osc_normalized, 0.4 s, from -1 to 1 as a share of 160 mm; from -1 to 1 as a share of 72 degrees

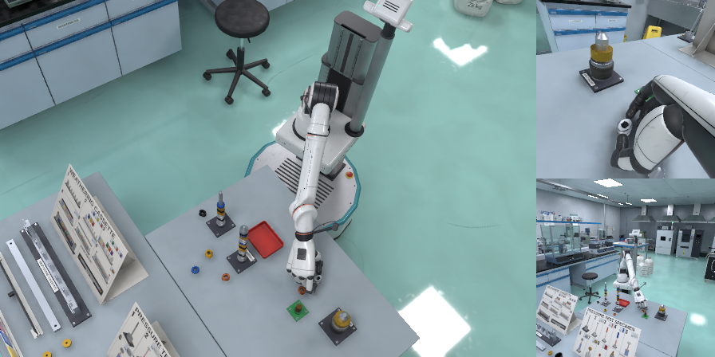R 641 433 11, -13 39 -91, 95 32 0, 19, tips 24 38 154, 24 95 156, 9 62 105, -14 57 94, -30 55 85. Base. Camera 1403 615 1805, -47 -28 -84, -61 79 8

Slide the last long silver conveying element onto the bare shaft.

[-0.009, 0.019, -0.035, 0.000, 0.000, 0.000, 0.81, -0.002, 0.006, 0.000, 0.005, -0.037, 0.001, 0.000, 0.000, 0.000, 0.000, 0.000, 0.000, 0.000, 0.000, 0.000, 0.000, 0.000, 0.000]
